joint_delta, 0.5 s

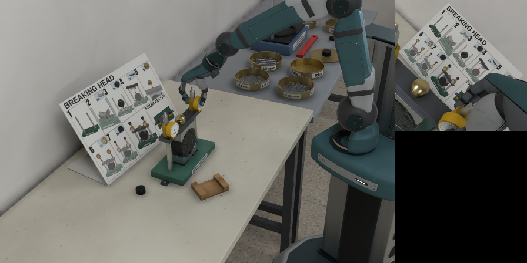R joints 60 7 116 21 5, 328 -434 198, 4 2 -100, 44 -90 0, 35, tips 15 20 124, 21 69 125, 4 71 125. Torso joints 546. Base. Camera 1176 681 1013, -51 -66 -56, -77 63 -5

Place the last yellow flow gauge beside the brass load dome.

R500501500499500514t500491500i500511500m500509500 B500500500
